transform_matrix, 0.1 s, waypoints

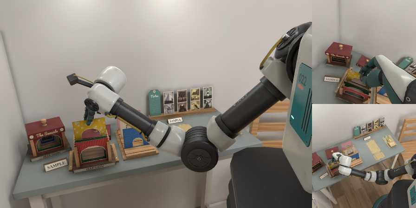R 612 -309 167, 35 8 -93, 43 -90 9, 0, tips 15 41 124, 24 52 125, 6 53 125, -10 42 56, -22 41 51. Base. Camera 235 369 526, 18 -91 -38, -98 -19 -2
matrix: 0.832 0.432 0.348 0.612 0.433 -0.898 0.078 -0.309 0.347 0.086 -0.934 0.167; gripper: 0.000; thumb: 0.015 0.041 0.124; index: 0.024 0.052 0.125; middle: 0.006 0.053 0.125; ring: -0.010 0.042 0.056; little: -0.022 0.041 0.051
base: 0.000 0.000 0.000

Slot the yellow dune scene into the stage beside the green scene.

matrix: 0.822 0.440 0.362 0.612 0.429 -0.896 0.115 -0.309 0.375 0.060 -0.925 0.146; thumb: 0.017 0.054 0.118; index: 0.022 0.045 0.123; middle: 0.006 0.047 0.122; ring: -0.010 0.041 0.057; little: -0.021 0.041 0.052
